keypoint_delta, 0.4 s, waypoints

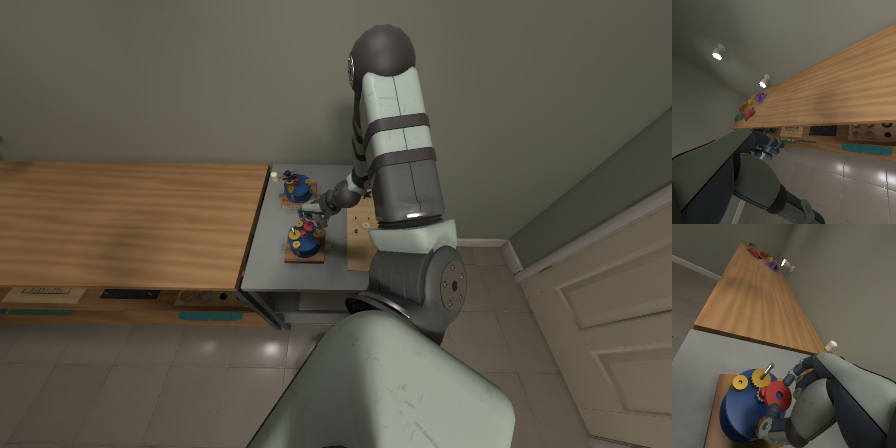R -82 579 394, -16 97 -20, -77 0 64, 16, tips 14 19 91, 15 58 91, 5 37 56, -8 35 50. L -533 312 -29, 0 100 0, 81 0 -59, 81, tips 13 10 103, 18 -89 104, 3 -89 105, -11 -90 102. Base. Head -54 55. Camera 734, 0 82 57, 100 0 0

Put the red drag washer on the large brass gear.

R441509511498500503504500496t500501499i500497499m500500500r500500500 L499500500501501500501501500 B500500500
